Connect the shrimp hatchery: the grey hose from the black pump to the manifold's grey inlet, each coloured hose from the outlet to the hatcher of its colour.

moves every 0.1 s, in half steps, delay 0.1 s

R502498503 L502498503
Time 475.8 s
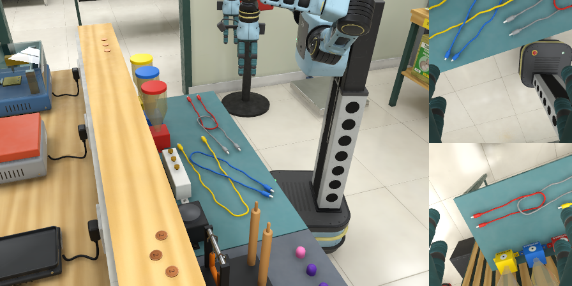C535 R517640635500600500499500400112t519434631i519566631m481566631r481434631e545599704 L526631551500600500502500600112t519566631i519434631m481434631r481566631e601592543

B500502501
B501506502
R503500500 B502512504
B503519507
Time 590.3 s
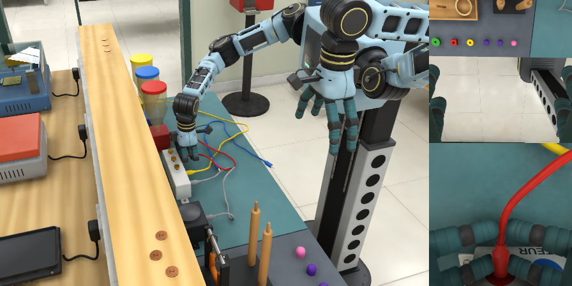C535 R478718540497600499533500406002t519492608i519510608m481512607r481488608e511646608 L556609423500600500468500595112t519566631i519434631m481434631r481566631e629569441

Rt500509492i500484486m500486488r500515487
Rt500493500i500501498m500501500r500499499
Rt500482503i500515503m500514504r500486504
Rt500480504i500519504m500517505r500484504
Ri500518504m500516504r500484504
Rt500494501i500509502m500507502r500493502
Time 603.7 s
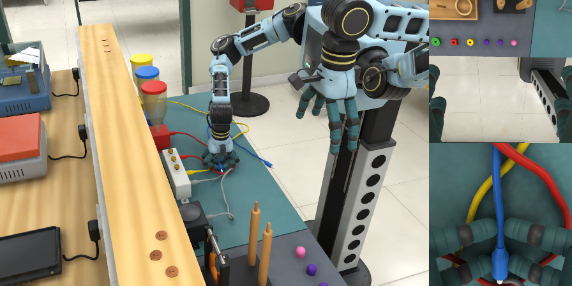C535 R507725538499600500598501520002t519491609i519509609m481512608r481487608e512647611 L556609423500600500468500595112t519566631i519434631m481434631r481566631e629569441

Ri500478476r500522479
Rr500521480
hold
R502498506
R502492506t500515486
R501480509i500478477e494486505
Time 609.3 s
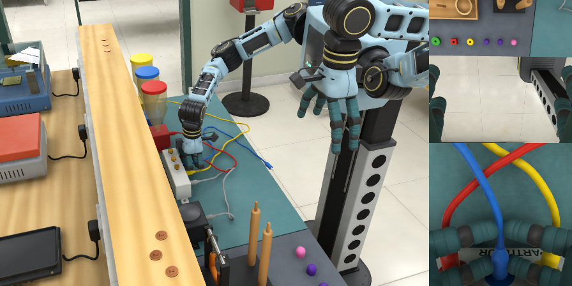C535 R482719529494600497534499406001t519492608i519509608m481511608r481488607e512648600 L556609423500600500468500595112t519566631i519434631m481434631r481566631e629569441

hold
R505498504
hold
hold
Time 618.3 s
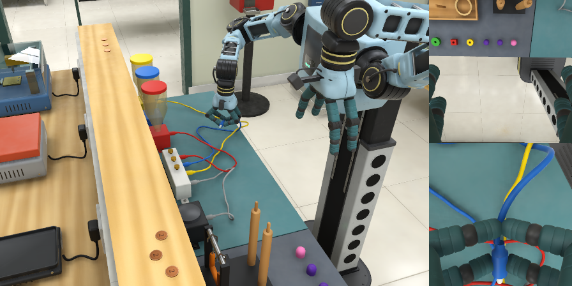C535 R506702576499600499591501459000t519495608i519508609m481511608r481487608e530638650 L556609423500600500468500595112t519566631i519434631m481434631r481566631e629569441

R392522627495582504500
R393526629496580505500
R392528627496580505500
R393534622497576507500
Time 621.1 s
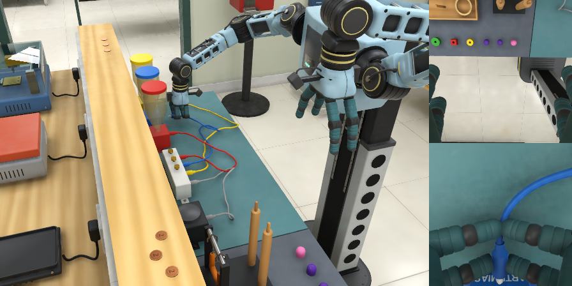C535 R465719609493600497532500405000t519495608i519507609m481511608r481487608e530640649 L556609424500600500468500595112t519566631i519434631m481434631r481566631e629569441

R467498489500498507500
R470500489497500507500
R476500490497500507500
R481500494497500510500
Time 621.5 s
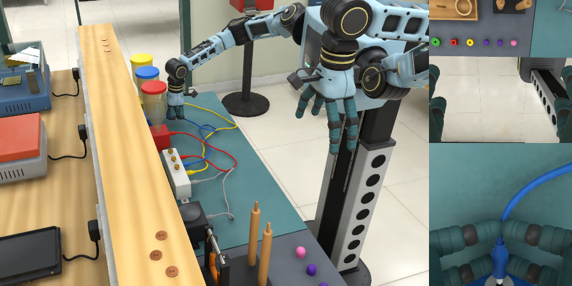C535 R460720607490599496533500405000t519495608i519507609m481511608r481487608e528641647 L556609423500600500468500595112t519566631i519434631m481434631r481566631e629569441

R486498495498500511500
R492498499
hold
hold
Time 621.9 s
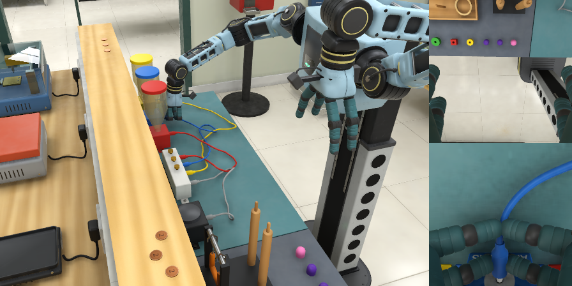C535 R458720607485599496533501405000t519495608i519507609m481511608r481487608e529642647 L556609424500600500468500595112t519566631i519434631m481434631r481566631e629569441

R499498498498500501500
hold
hold
R501498502500500500500
hold
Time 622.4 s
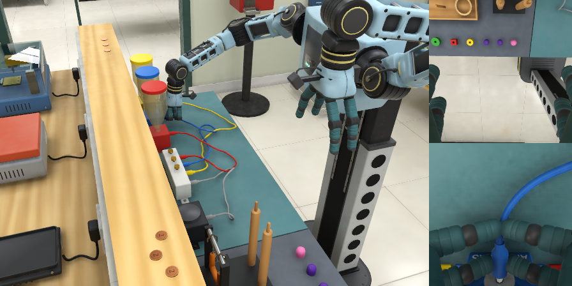C535 R458720607485599495533500405000t519495608i519507609m481511608r481487608e529642647 L556609424500600500468500595112t519566631i519434631m481434631r481566631e629569441

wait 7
R500498500t500513488i500480480m500481482r500521481
R499496498t500504494i500490490m500489491r500513490
R496496498t500494499i500502498m500500499r500502498
Rt500492500i500507500m500503501r500499500
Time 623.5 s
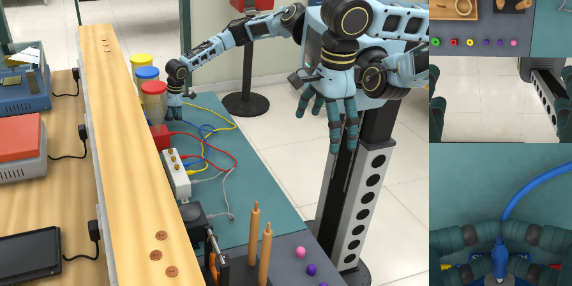C535 R458720607485599496533501405000t519493607i519507608m481512608r481487609e529642647 L556609424500600500468500595112t519566631i519434631m481434631r481566631e629569441

Rt500491502i500508501m500503501r500499501
Ri500507501m500502501
R500500500498500504500t500498501
R500500500495500511500
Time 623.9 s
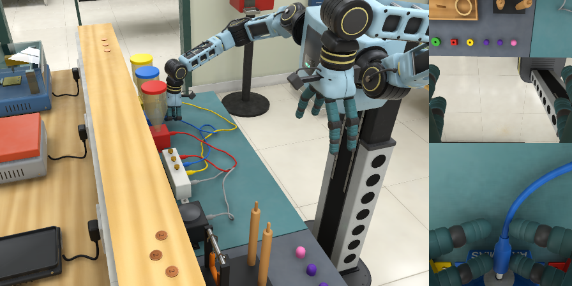C535 R457720606485599495533500405015t519485609i519516609m481515609r481486609e528642646 L556609423500600500468500595112t519566631i519434631m481434631r481566631e629569441

R501498502495500516500t500501500i500501500
R498496501492500520500m500499500
R500496500493500517500i500499500
hold
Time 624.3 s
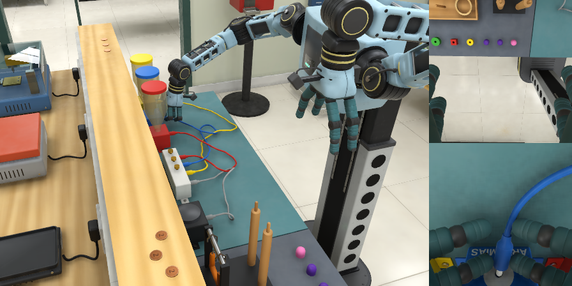C535 R457719606476597492532500405015t519486609i519517609m481515610r481486610e531640649 L556609424500600500468500595112t519566631i519434631m481434631r481566631e629569441

R500498500i500498500m500498499
Ri500498500
Ri500497500
hold
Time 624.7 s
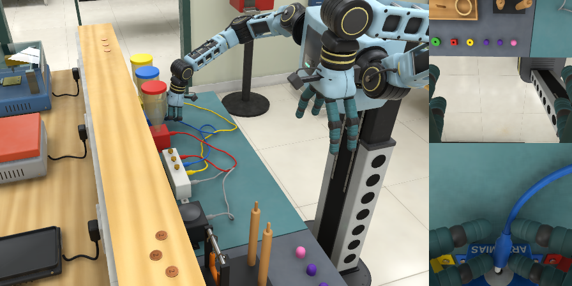C535 R457719606474596491532500405014t519486609i519516610m481514609r481486610e532640650 L556609424500600500468500595112t519566631i519434631m481434631r481566631e629569441

hold
Ri500498499
hold
R502498503
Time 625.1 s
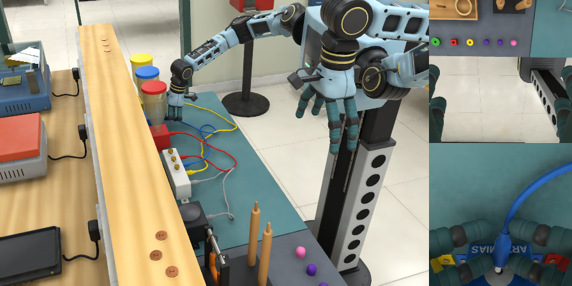C535 R457719606474596491532500405012t519486609i519514609m481514609r481486610e532640650 L556609424500600500468500595112t519566631i519434631m481434631r481566631e629569441

hold
hold
R503500500
hold
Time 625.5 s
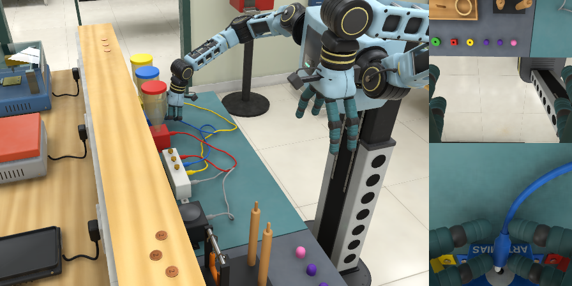C535 R457719606474596491532500405012t519486609i519514609m481514609r481486610e532640650 L556609424500600500468500595112t519566631i519434631m481434631r481566631e629569441

hold
Rr500500499
hold
Ri500501500
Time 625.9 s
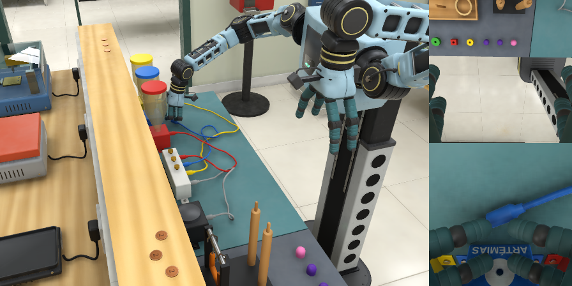C535 R457719606474596491532500405011t519486609i519513609m481514609r481486609e532640650 L556609424500600500468500595112t519566631i519434631m481434631r481566631e629569441

hold
hold
hold
hold
R515492504505508489500t500494500i500506500m500506500r500494500
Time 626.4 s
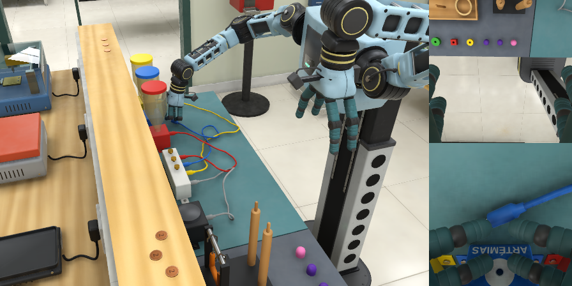C535 R457719606474596491532500405012t519486609i519514609m481514609r481486609e532640650 L556609424500600500468500595112t519566631i519434631m481434631r481566631e629569441

R527486507508520480500
R539484506506538471500m500506500
R542486504504554468500m500503500
R536492499502566472500
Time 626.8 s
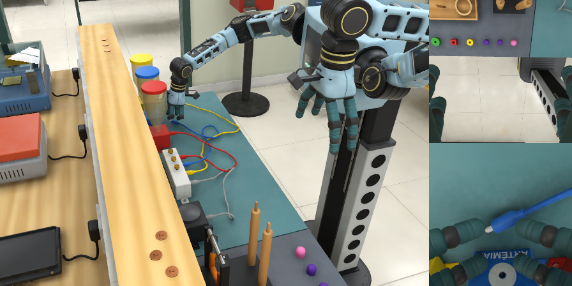C535 R462718607485599497517500402024t519480609i519520609m481520609r481480609e531640650 L556609424500600500468500595112t519566631i519434631m481434631r481566631e629569441

R528498495499574478500
R521502492498576484500
R516506491496578488500
R513516491495574489500
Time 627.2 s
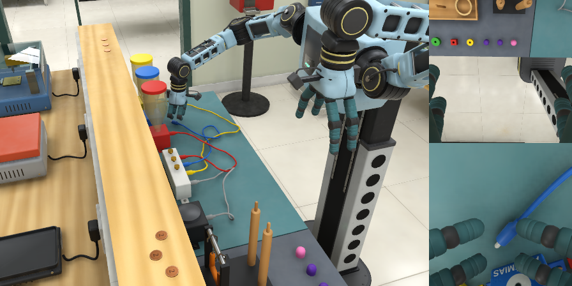C535 R466718606495600500478499403024t519480609i519520609m481520609r481480609e530642648 L556609424500600500468500595112t519566631i519434631m481434631r481566631e629569441

R511526492494568492500
R506536495495548494500
R504538495498528497500
R502534499
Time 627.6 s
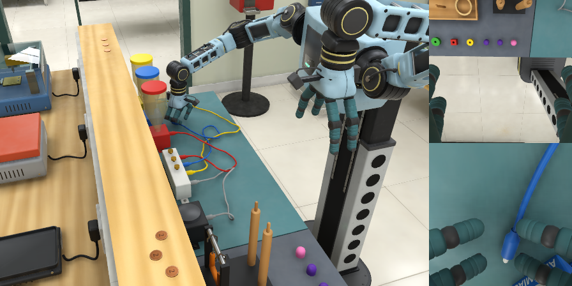C535 R467723605499600499449498414024t519480609i519520609m481520609r481480609e529645645 L556609424500600500468500595112t519566631i519434631m481434631r481566631e629569441

R502526499
hold
R501510502
Ri500502502
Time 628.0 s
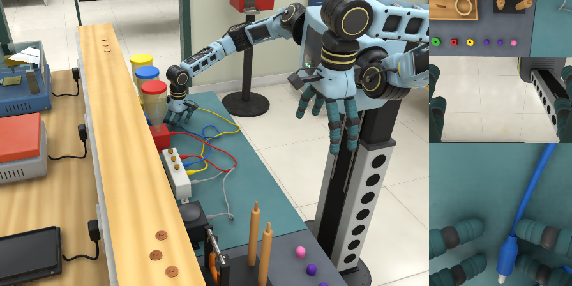C535 R467725605499600499448498415023t519480609i519519607m481520609r481480609e529646644 L556609423500600500468500595112t519566631i519434631m481434631r481566631e629569441

hold
hold
R503496498501504502500i500502503
R505488494503510500500
R508488487502516499500i500503504
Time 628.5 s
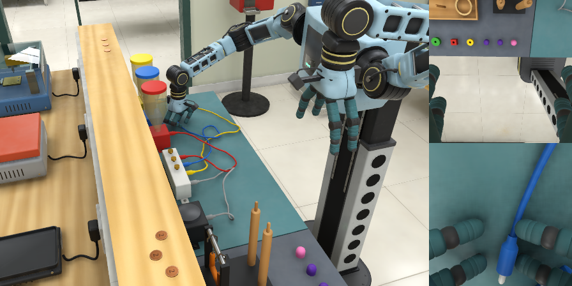C535 R467725604499600499446498416023t519480609i519519608m481520609r481480609e529646644 L556609423500600500468500595112t519566631i519434631m481434631r481566631e629569441

R509492486502522499500
R508502487500518500500
R506512491i500500499
R504514495500506500500i500499498
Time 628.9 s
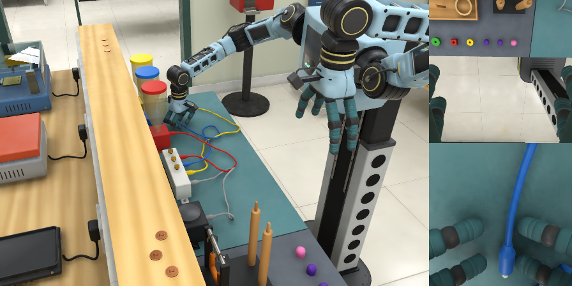C535 R468724602499600500439499421026t519480609i519522611m481520609r481480609e529647644 L556609423500600500468500595112t519566631i519434631m481434631r481566631e629569441

hold
R503506500
hold
Rr500500501
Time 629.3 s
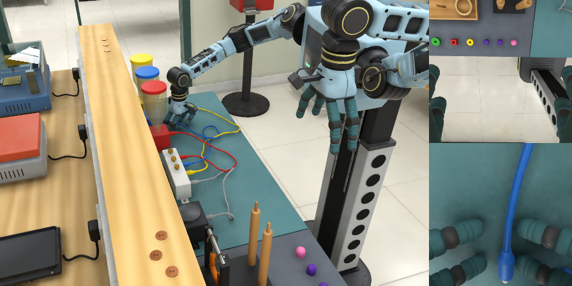C535 R468725602499600500438499422024t519480608i519520609m481520609r481480608e529647643 L556609423500600500468500595112t519566631i519434631m481434631r481566631e629569441

hold
Rt500504501i500495501m500495501r500504501
Ri500495500m500495500
Rt500504500m500495500r500505500
Rt500505500i500495500m500495500r500505500
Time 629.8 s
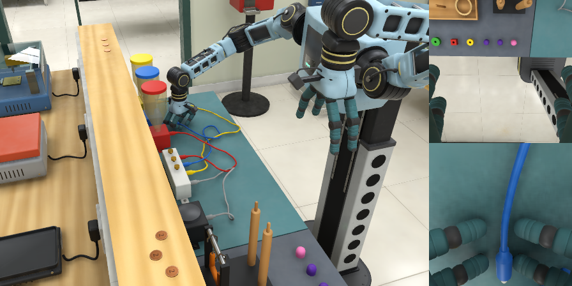C535 R468725602499600500438499422017t519483609i519517609m481517609r481483609e529647643 L556609423500600500468500595112t519566631i519434631m481434631r481566631e629569441

Ri500495500m500495500r500505500
Rt500504501r500504501
Rt500504501i500496501m500501501r500499501
Rt500504500i500496500m500501500
